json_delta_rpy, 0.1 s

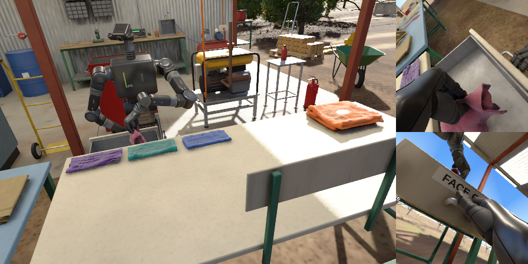R 210 -119 640, 92 3 -39, 39 -8 92, 0, tips 64 96 80, 23 81 105, 5 84 111, -13 83 106, -24 37 55. L 373 -69 828, 0 3 -100, 1 100 3, 0, tips 14 -36 123, 22 -49 125, 4 -50 127, -13 -47 122, -28 -49 109. Base. Camera 1762 16 1516, -85 20 -48, 26 96 -6

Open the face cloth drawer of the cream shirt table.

{}
